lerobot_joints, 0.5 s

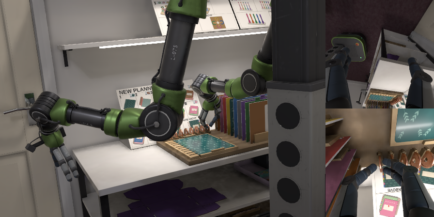R joints 6 19 71 -41 -81 -71, 633 -352 844, 32 -6 -95, 24 97 2, 13, tips 0 -15 146, 12 14 147, -12 14 147. L joints 38 9 94 34 -79 143, 493 440 893, -2 -21 -98, 100 -7 0, 126, tips 0 75 145, 12 -74 147, -12 -74 147. Torso joints 696. Base. Camera -581 830 1295, 78 -59 -21, -61 -79 -8
{"right_j1.pos": 5.8, "right_j2.pos": 18.7, "right_j3.pos": 71.4, "right_j4.pos": -41.4, "right_j5.pos": -80.7, "right_j6.pos": -71.4, "right_grip.pos": 10, "right_thumb_x.pos": 0.0, "right_thumb_y.pos": -15.2, "right_thumb_z.pos": 145.5, "right_index_x.pos": 11.5, "right_index_y.pos": 14.4, "right_index_z.pos": 146.9, "right_middle_x.pos": -11.5, "right_middle_y.pos": 14.4, "right_middle_z.pos": 146.9, "left_j1.pos": 38.1, "left_j2.pos": 8.8, "left_j3.pos": 94.1, "left_j4.pos": 33.9, "left_j5.pos": -78.8, "left_j6.pos": 142.7, "left_grip.pos": 100, "left_thumb_x.pos": 0.0, "left_thumb_y.pos": 75.4, "left_thumb_z.pos": 145.1, "left_index_x.pos": 11.5, "left_index_y.pos": -74.1, "left_index_z.pos": 146.5, "left_middle_x.pos": -11.5, "left_middle_y.pos": -74.1, "left_middle_z.pos": 146.5, "t1.pos": 696.4, "forward.pos": 0.0, "left.pos": 0.0, "turn_left.pos": 0.0}

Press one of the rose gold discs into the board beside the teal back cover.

{"right_j1.pos": 5.8, "right_j2.pos": 18.7, "right_j3.pos": 71.4, "right_j4.pos": -41.4, "right_j5.pos": -80.7, "right_j6.pos": -71.4, "right_grip.pos": 1, "right_thumb_x.pos": 0.0, "right_thumb_y.pos": -10.2, "right_thumb_z.pos": 145.5, "right_index_x.pos": 11.5, "right_index_y.pos": 8.4, "right_index_z.pos": 146.9, "right_middle_x.pos": -11.5, "right_middle_y.pos": 8.4, "right_middle_z.pos": 146.9, "left_j1.pos": 38.1, "left_j2.pos": 8.8, "left_j3.pos": 94.1, "left_j4.pos": 33.9, "left_j5.pos": -78.8, "left_j6.pos": 142.7, "left_grip.pos": 100, "left_thumb_x.pos": 0.0, "left_thumb_y.pos": 75.9, "left_thumb_z.pos": 145.0, "left_index_x.pos": 11.5, "left_index_y.pos": -74.1, "left_index_z.pos": 146.5, "left_middle_x.pos": -11.5, "left_middle_y.pos": -74.1, "left_middle_z.pos": 146.5, "t1.pos": 696.4, "forward.pos": -0.1, "left.pos": 0.0, "turn_left.pos": 0.0}
